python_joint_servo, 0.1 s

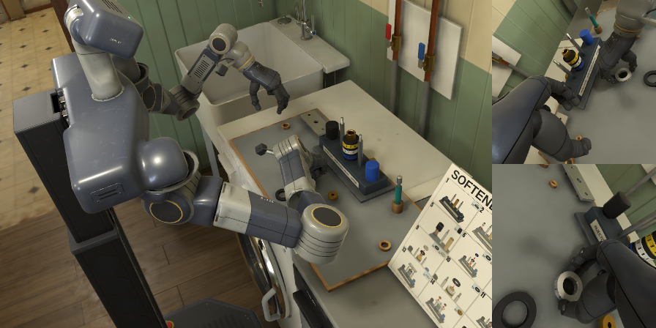R joints 30 71 -101 99 45 -53 42, 470 4 877, 0 0 -100, 77 64 0, 40, tips 15 18 124, 24 73 126, 7 73 125, -9 41 64, -21 39 58. L joints 48 56 -46 113 66 -102 -3, 446 177 1050, 0 0 -100, -74 67 0, 51, tips 15 -13 124, 24 -80 126, 6 -80 126, -10 -40 66, -21 -39 60. Torso joints 589. Base. Camera 44 -940 1839, 20 74 -64, 92 -37 -15
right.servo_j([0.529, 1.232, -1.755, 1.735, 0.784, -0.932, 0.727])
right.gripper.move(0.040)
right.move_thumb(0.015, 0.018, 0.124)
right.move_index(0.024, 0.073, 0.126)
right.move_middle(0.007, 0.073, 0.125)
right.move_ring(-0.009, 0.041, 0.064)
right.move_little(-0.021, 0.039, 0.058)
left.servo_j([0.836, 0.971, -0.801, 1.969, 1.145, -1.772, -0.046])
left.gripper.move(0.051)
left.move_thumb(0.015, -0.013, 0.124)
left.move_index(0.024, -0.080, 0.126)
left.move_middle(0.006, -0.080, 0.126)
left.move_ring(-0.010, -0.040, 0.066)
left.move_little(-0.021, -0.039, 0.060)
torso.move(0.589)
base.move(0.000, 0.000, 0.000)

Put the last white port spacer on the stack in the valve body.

right.servo_j([0.527, 1.267, -1.725, 1.760, 0.825, -0.963, 0.726])
right.gripper.move(0.025)
right.move_thumb(0.016, 0.028, 0.123)
right.move_index(0.023, 0.067, 0.125)
right.move_middle(0.006, 0.070, 0.124)
right.move_ring(-0.010, 0.040, 0.062)
right.move_little(-0.020, 0.040, 0.056)
left.servo_j([0.912, 1.009, -0.822, 1.999, 1.132, -1.768, 0.069])
left.move_thumb(0.015, -0.014, 0.124)
